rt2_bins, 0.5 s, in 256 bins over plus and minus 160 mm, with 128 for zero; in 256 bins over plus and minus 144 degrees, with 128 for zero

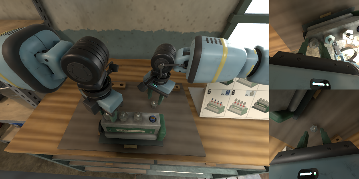R 500 -69 77, 0 0 -100, 57 82 0, 41. L 373 102 146, 1 -1 -100, -50 -86 0, 38. Base. Head 3 48. Camera 193 4 476, 67 4 -74, 6 -100 0

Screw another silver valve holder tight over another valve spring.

0 128 128 128 128 128 128 161 128 128 128 128 128 181 168 128 128 128 128 128
